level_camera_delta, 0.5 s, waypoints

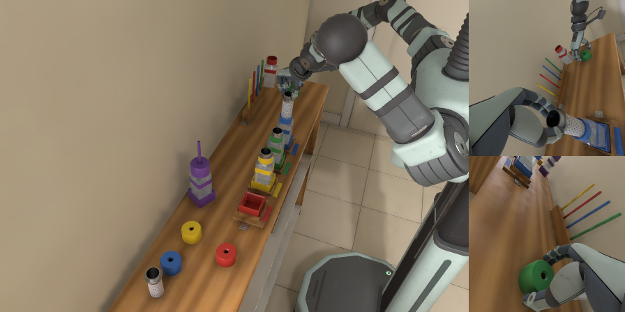R 259 846 1327, -1 100 0, -88 -1 -48, 62, tips 13 2 105, 20 76 105, 5 77 105, -8 34 56. L 179 651 985, 1 100 2, 47 1 -88, 25, tips 13 -19 104, 21 -58 106, 5 -57 105, -9 -36 47. Base. Camera 875, 1 68 73, 100 -2 0

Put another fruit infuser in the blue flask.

R500505500500500500499t500500500i500501500m500500500r500500500 L499562500500500500485t501487497i499508498m500506498r500500500 B500500500
